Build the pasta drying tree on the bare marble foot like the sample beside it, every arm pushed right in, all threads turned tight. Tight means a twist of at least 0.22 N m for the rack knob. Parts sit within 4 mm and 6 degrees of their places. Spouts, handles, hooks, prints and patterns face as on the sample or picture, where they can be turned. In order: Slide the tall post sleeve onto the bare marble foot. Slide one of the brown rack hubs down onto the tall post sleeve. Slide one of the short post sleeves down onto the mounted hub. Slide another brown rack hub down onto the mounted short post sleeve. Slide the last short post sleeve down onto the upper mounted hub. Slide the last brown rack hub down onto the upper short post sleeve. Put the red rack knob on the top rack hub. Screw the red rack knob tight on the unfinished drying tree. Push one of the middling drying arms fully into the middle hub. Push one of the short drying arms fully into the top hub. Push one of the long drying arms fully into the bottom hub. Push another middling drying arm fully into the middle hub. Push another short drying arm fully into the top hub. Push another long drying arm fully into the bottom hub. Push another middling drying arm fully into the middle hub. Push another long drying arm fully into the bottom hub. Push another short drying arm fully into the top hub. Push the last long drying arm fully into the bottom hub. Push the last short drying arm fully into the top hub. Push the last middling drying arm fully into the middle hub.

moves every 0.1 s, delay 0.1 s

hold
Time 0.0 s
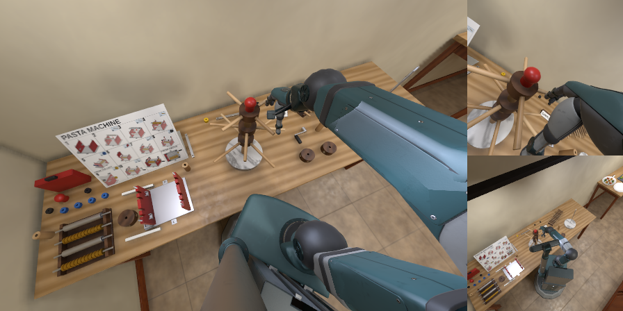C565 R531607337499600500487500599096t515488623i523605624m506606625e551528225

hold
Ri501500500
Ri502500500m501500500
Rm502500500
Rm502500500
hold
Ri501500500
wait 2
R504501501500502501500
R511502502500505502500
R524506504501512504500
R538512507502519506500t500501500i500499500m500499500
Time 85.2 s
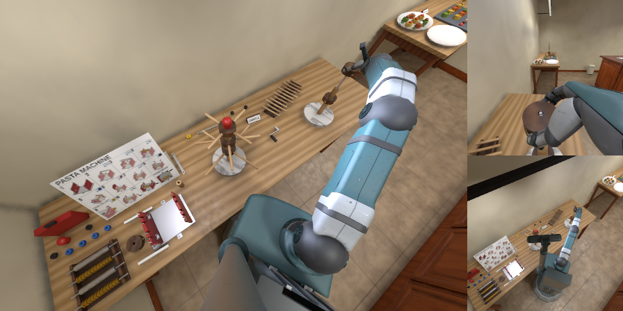C565 R644634429479575563594499534063t515508624i524587626m506585625e587576309

R500541500
R500538500
R500533500
R500524499
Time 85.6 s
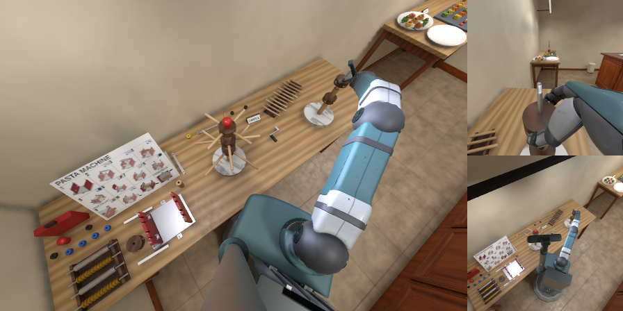C565 R644652429479575563594499534063t515508624i524587626m506585625e588583312

R500516499
R500509500
R500504500t500512499i500493500m500495499
Rt500504500i500498500m500498500
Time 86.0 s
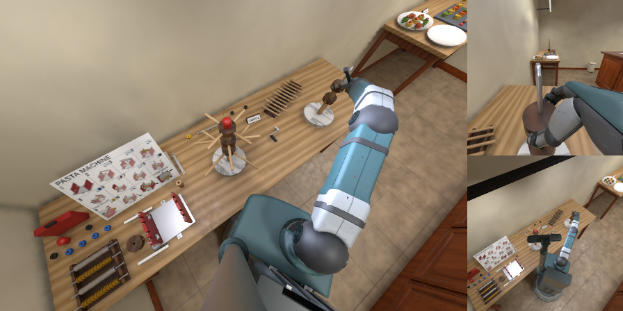C565 R644658429479575563594499534063t515508624i524587626m506585625e589587313

Rt500499500i500501500m500501500
Rt500497500i500503500m500503500
Rt500495500i500505500m500506500
Rt500489500i500511500m500512500
Rt500491500i499507500
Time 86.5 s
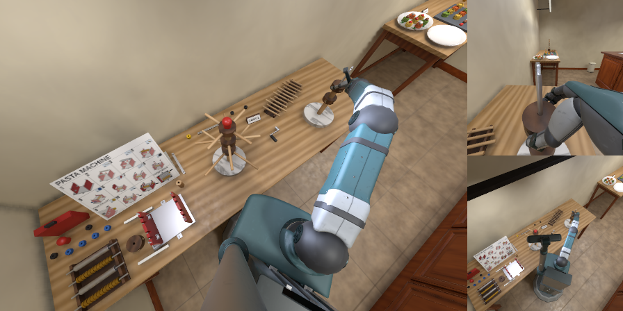C565 R644658429479575563594499534071t515504624i525591626m506590625e589587313

Rt500495500m500505500
R500500499
R501500494
R501500489500501500500
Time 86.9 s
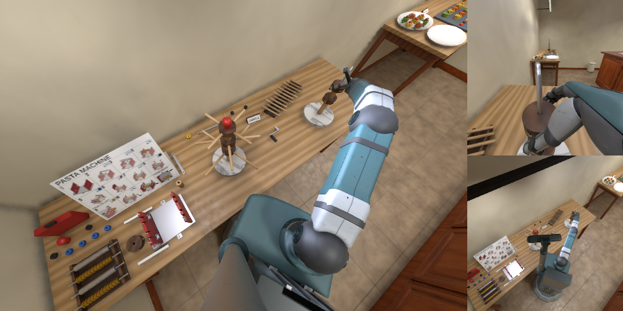C565 R644658429479575563594499533085t515497624i524597626m506597626e589587313

R501499487
R500500487500501500500
R500500492
hold
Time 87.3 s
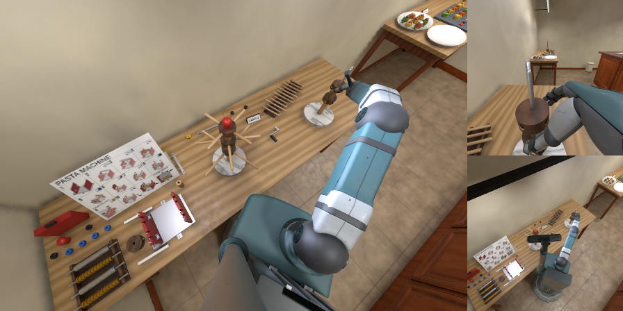C565 R644658423480575563595499532085t515497624i524597626m506597626e589582311

hold
hold
R496500500
R493500500500499500500
R495500500
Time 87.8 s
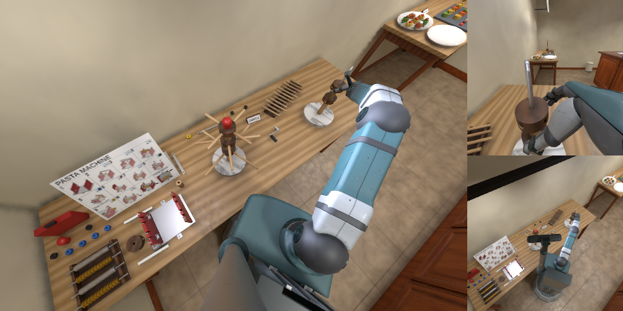C565 R643658423479575563595499532085t515497624i524597626m506597626e589581311

Ri500498500
R499501498
R498500496i501496500
R498500496
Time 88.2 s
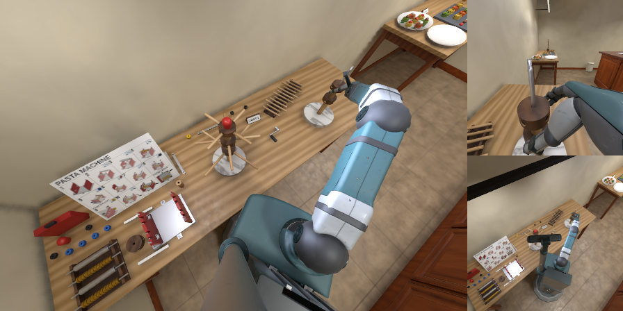C565 R642659423479575563594499533086t515497624i523599625m506597626e588580310

R498500496i501495501
R499500498500500500500i500495501
Ri500495501
Ri500495501
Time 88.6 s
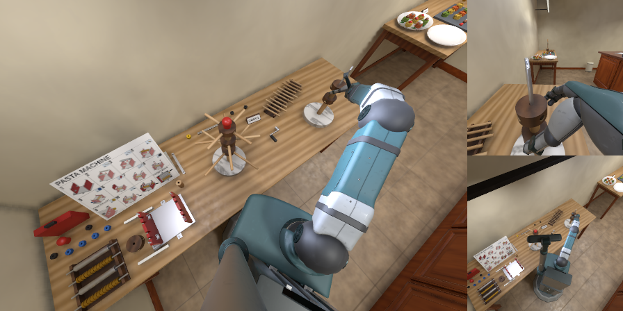C565 R642659421479575563595499532086t515497624i524598625m506597626e588578310

Ri500495501
Ri500494501
R501500501500500500500
R503500500
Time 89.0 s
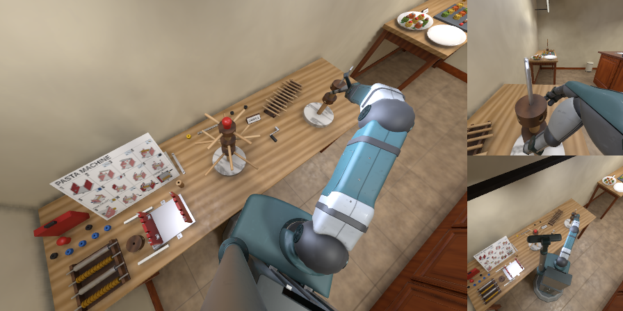C565 R642659421479575563595499532085t515497624i524597625m506597626e588578310

R505498499500501500500
R506496497
R505491493500501500500i500501500
R504487489500501500500i500503500
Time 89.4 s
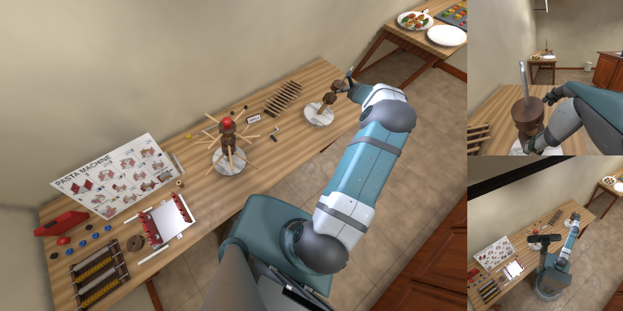C565 R645657419480575563595499531083t515497624i524592626m506597626e589577309

R500486488500501500500i500504500
R495486489
R483481485501499499500
R471473481502497498500t500505500i500496500m500495500
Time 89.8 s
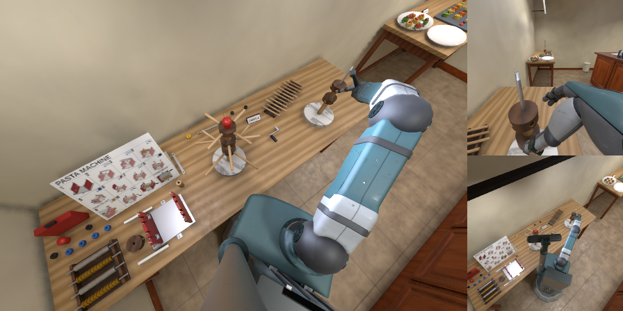C565 R644651415481574564595498530085t515497624i524596626m506597626e588571306

R462468480502496498500t500511500i500490500m500488500
R458467482501495498500t500511500
R457467485500494498500t500511500i500491500m500488500
R455466486499493497500t500510500i500491500m500494500
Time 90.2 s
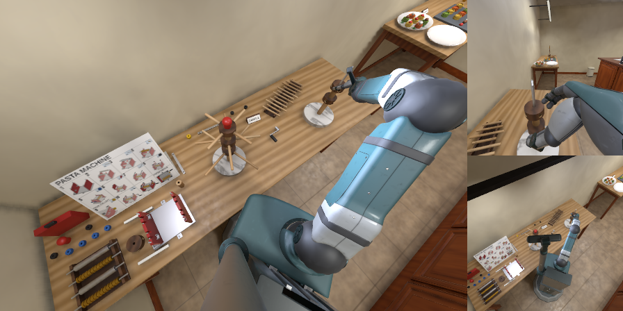C565 R628637407480573565593494536065t515507625i524587626m506586626e579555297

R454466487499492497500t500508500i500491500m500495500
R453466488499492497500t500503500i500497500m500495500
R453467489498491497500t500502500i500497500
R452467489498490496500t500502499i500497499m500498499
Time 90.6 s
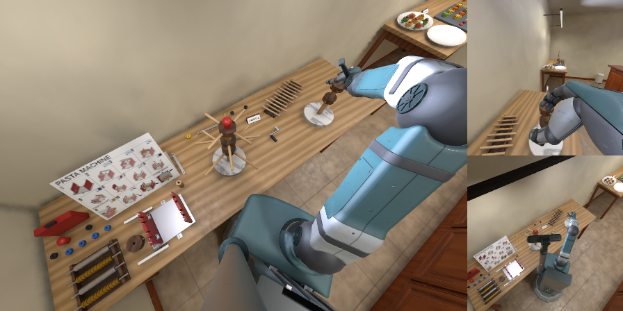C565 R608622400476575562588490547049t515515625i524579626m506579626e569542286

R451468489498490496500t500501500i500498500m500499500
R451468490498490496500i500499500
R450469490498489496500
R450470489498488495500
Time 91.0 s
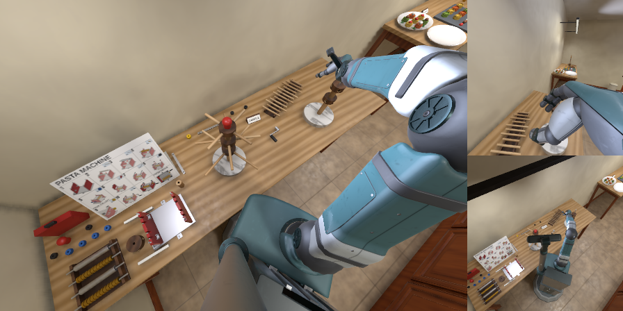C565 R588608395472578556579486560047t515516624i524577626m506577626e559533274

R449472488498488495500
R448473488498487495500
R448475487498487494500
R447477486499486494500
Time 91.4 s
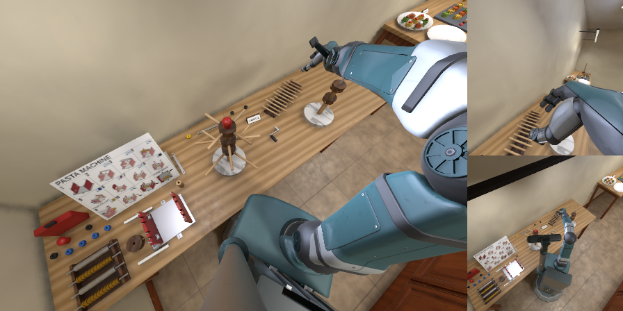C565 R566597390469582548565482574047t515516625i524577626m506577626e553529262

R446480485499485494500
R445482484499485494500
R444485483499484493500
R444489481499483493500
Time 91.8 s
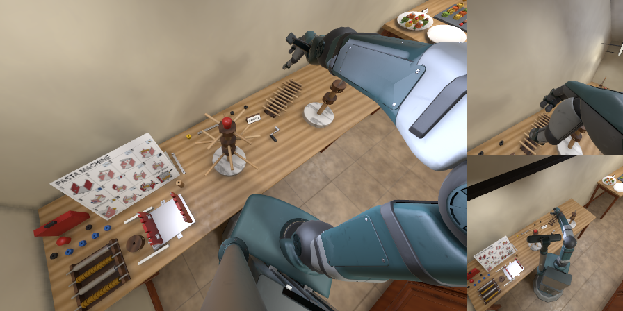C565 R544588382468586540546477586046t515516625i524577626m506577626e549527252

R444492479500483493500
R444496478501483493500
R444501477501483494500
R448503478501484494500
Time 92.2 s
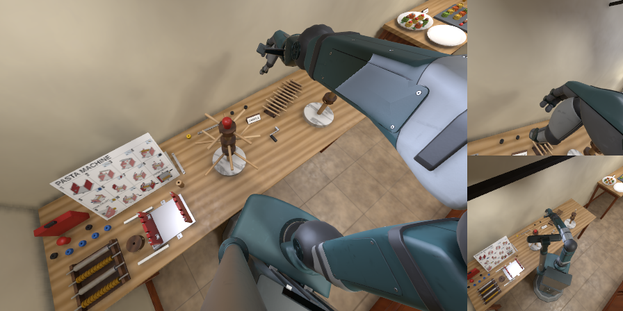C565 R521586373469589532520473594046t515516625i524577626m506577626e549527245

R467503486501490496500
R486501495
hold
hold
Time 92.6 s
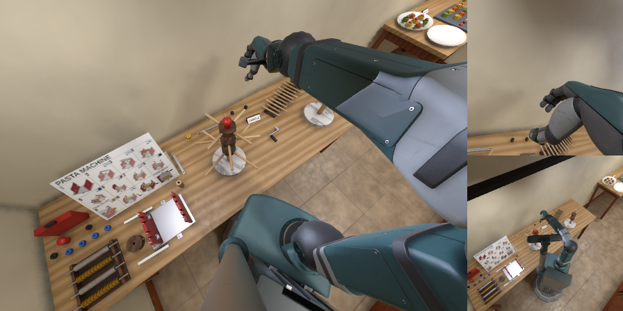C565 R510587368469590530507471595046t515516625i524577626m506577626e549527242

R498500500500500500500
hold
hold
R499500500
hold
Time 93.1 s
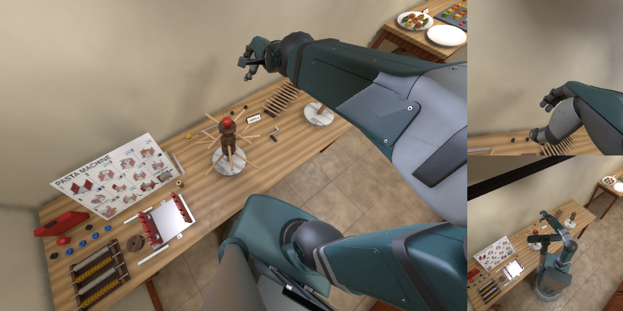C565 R509587368469590529507471596046t515516625i524577626m506577626e549527243

R500500500
hold
hold
R479506489501493498500
R458512477502486495500
